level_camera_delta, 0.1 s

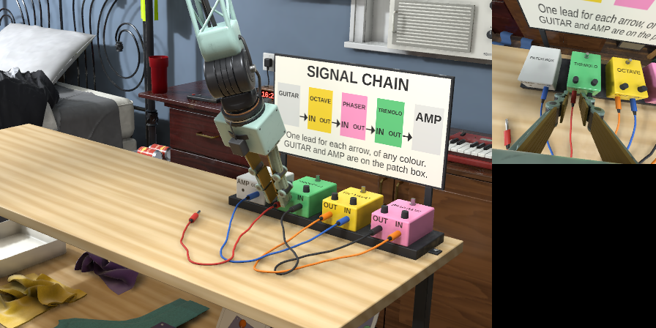R 76 563 1618, 31 87 38, 77 0 -64, 28. Camera 640, 0 29 96, 100 -1 0

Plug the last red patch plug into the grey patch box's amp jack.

R483479496500496500500
